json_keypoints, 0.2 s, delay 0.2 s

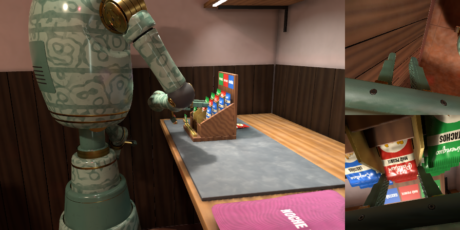R 468 -160 952, 85 -51 -10, 51 86 0, 53. L 205 230 646, 16 58 -80, -57 -61 -56, 26. Base. Camera -414 -1008 1179, 62 75 -22, 77 -64 -2
{"right": {"points": [365.6, -99.0, 964.5, 449.1, -191.9, 952.2, 486.9, -128.9, 952.0]}, "left": {"points": [185.9, 160.2, 741.8, 192.1, 216.1, 633.3, 218.3, 244.1, 659.0]}, "base": [0.0, 0.0, 0.000]}

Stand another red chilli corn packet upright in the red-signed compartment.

{"right": {"points": [366.2, -99.2, 964.3, 448.6, -193.9, 952.0, 488.4, -127.5, 951.6]}, "left": {"points": [185.9, 160.0, 741.8, 192.1, 215.9, 633.3, 218.3, 243.9, 659.1]}, "base": [0.0, -0.1, 0.000]}
